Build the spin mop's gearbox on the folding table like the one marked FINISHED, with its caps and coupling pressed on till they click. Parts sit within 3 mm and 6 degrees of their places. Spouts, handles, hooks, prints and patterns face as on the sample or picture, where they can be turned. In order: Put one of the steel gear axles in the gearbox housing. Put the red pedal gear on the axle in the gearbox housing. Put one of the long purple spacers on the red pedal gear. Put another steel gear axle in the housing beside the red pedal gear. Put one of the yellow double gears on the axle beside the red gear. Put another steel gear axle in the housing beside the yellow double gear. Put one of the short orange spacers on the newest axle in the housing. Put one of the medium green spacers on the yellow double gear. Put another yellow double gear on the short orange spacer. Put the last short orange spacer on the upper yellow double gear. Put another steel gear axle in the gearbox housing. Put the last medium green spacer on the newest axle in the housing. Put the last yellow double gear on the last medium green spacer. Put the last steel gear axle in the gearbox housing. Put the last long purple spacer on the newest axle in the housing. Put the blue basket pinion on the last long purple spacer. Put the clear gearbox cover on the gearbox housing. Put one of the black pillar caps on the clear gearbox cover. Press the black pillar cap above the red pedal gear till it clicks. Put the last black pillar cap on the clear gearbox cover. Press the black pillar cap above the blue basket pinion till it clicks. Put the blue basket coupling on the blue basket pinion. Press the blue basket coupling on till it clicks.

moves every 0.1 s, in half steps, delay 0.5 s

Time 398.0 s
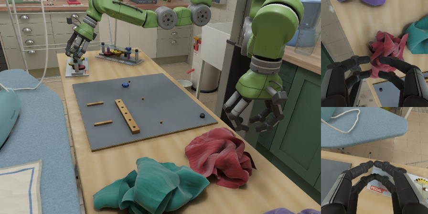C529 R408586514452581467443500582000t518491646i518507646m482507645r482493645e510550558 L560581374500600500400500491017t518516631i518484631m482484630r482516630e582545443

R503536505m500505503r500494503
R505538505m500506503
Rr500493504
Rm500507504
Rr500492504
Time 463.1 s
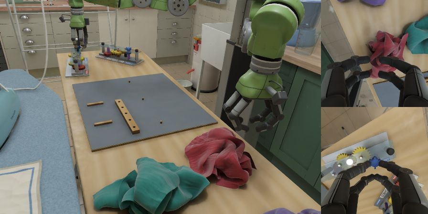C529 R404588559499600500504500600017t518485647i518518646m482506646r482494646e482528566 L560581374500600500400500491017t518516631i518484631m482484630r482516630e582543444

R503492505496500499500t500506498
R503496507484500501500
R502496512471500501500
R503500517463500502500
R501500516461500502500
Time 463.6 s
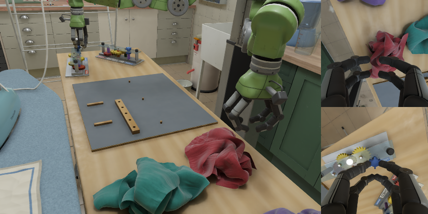C529 R404588559500600500504500600017t518485647i518517646m482506646r482494646e482528566 L559581374500600500400500491017t518516631i518484631m482484630r482516630e582543444

R504504515459500503500
R502502511463500504500
R503504507475500502500
R502502502
R502502498
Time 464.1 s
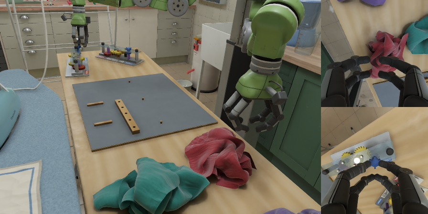C529 R405588561499597476504524597016t518485647i518517646m482506646r482494646e483528574 L560581374500600500400500491017t518516631i518484631m482484630r482516630e582543444

R503502494
R503500492
R503502494
hold
R502502498
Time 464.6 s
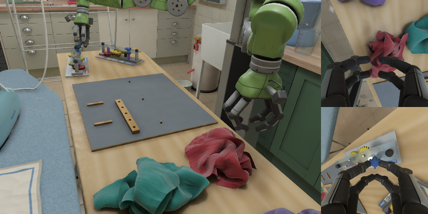C529 R404588562497591459503541591016t518485647i518517646m482506646r482494645e483529579 L559581374500600500400500491017t518516631i518484631m482484630r482516630e582543444

hold
hold
R502502500
hold
hold
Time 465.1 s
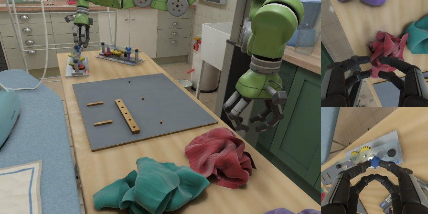C529 R404588561497591459503541591016t518485647i518517646m482506646r482494645e483530579 L560581374500600500400500491017t518516631i518484631m482484630r482516630e582543444

R502502498508500499500e498504489
R503500496518500499500e497514479 Le498498498
R503500494525500498500
R503500492525500498500
R503500494523500498500
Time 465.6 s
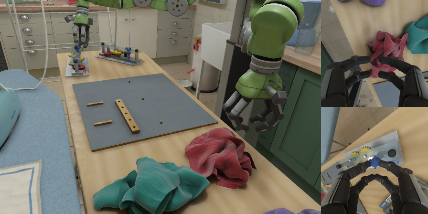C529 R404588561497591459503541591016t518485647i518517646m482506646r482494645e483530579 L560581374500600500400500491017t518516631i518484631m482484630r482516630e582543444

R503502494523500498500
R503502496521500497500
R503502496521500497500
R503502496519500497500
R503502496518500499500
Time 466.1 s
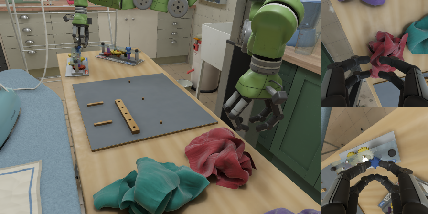C529 R404588560498597474504526597016t518485647i518518646m482506646r482494645e483531573 L560581374500600500400500491017t518516631i518484631m482484630r482516630e582543444

R503504496516500499500
R503504496514498498500
hold
R504504501504500499500
hold
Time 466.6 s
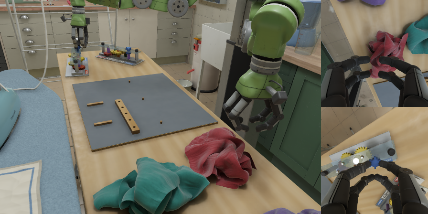C529 R404588559499600493504507600016t518485647i518518646m482506646r482494645e482529568 L560581374500600500400500491017t518516631i518484631m482484630r482516630e582543444

hold
R503502505490500500500
R503502507480500501500
R503502507482500501500
R502500502490500500500
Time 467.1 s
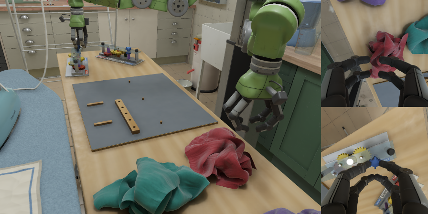C529 R404588559499600500504500600016t518486646i518518646m482506646r482494645e482529565 L560581374500600500400500491017t518516631i518484631m482484630r482516630e582543444

R502502498498500498500
R503502496506500499500
R503502496510500500500
R502502498512500500500
R502504498511500498500
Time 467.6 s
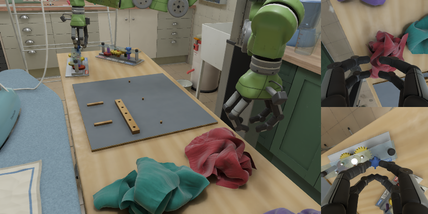C529 R404588559499599490504510599016t518485647i518518646m482506646r482494645e482530569 L560581374500600500400500491017t518516631i518484631m482484630r482516630e582543444

R502506498511500498500
R502508500
R502510502t500506497i500492498r500507497
Rt500507497i500491497m500491496r500509496
R504508503
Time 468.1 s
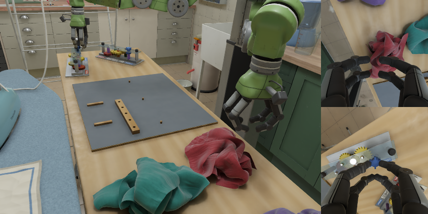C529 R404588559499600497504503600016t518486647i518518646m482506646r482494645e482529566 L560581374500600500400500491017t518516631i518484631m482484630r482516630e582543444

hold
hold
R504508503t500510496i500484495m500486493r500514493
R504510503t500511496i500483494m500485492r500515493e500512500
R503512505t500511496i500482494m500484492r500516492
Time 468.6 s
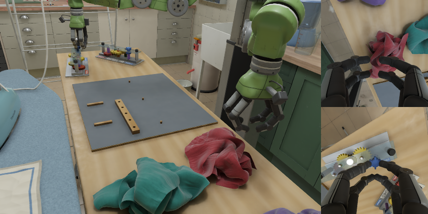C529 R404589558499600500504500600016t518486646i518518646m482506646r482494645e481529565 L560581374500600500400500491017t518516631i518484631m482484630r482516630e582543444

R503514505t500512495i500480493m500483491r500517491
R504516503t500512495i500479492m500482490r500518491
R504518503t500513495i500478492m500481490r500519490
R504516503t500514494i500477491m500480489r500520489
Ri500475490m500478488r500521488
